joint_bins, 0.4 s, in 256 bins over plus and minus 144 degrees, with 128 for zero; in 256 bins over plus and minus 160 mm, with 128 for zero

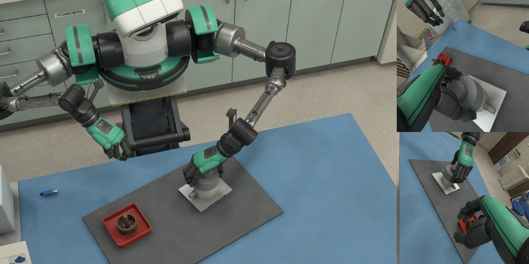R joints 88 66 -53 123 95 -77 6, 449 -156 1029, 1 0 -100, 64 77 1, 28, tips 15 25 125, 24 68 126, 6 68 125, -10 40 66, -21 39 60. L joints 110 42 -96 85 128 -70 -61, 533 91 947, 1 0 -100, 15 99 0, 77, tips 15 -2 125, 21 -95 127, 4 -92 126, -12 -91 122, -28 -91 109. Torso joints 188. Base. Camera 1546 -167 2294, -65 15 -74, 24 97 -1

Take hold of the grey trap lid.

128 128 128 128 128 128 128 74 128 128 128 128 128 128 128 128 128 128 128 128 128 128 128 125 113 130 108 129 102 94 163 128 128 128 128 129 128 128 129 128 128 128 128 128 128 128 129 128 128 128
